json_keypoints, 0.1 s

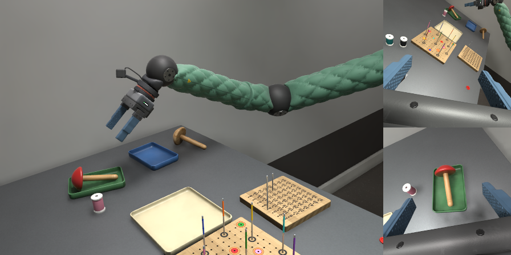R 1077 -84 145, 66 35 -66, 42 -90 -5, 110. L 510 516 248, 70 -60 -39, -56 -80 24, 110. Camera 844 799 496, 2 -93 -38, -100 1 -8
{"right": {"points": [996.7, -125.6, 224.2, 1049.0, -25.4, 147.8, 1104.1, -143.0, 141.7]}, "left": {"points": [426.4, 587.8, 294.6, 473.7, 463.8, 263.1, 546.2, 567.3, 232.5]}}

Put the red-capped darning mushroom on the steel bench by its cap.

{"right": {"points": [1037.9, -88.4, 215.7, 1088.9, 6.6, 132.0, 1141.8, -112.1, 130.4]}, "left": {"points": [426.4, 587.9, 294.5, 473.7, 463.8, 263.0, 546.3, 567.3, 232.6]}}
